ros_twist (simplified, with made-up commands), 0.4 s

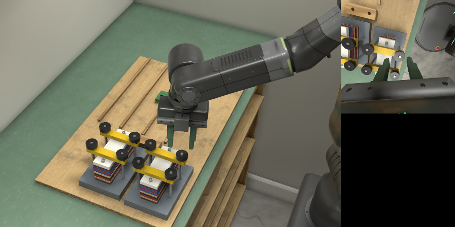R 456 119 164, 1 0 -100, -95 -32 -1, 38. Base. Camera 153 911 1008, 29 -69 -66, -91 -41 3

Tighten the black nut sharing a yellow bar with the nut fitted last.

twist: {linear: {x: 0.040, y: 0.000, z: 0.018}, angular: {x: -0.01, y: 0.00, z: 1.96}}
gripper: {position: 0.038}
cmd_vel: {linear: {x: 0.000, y: 0.000}, angular: {z: 0.000}}
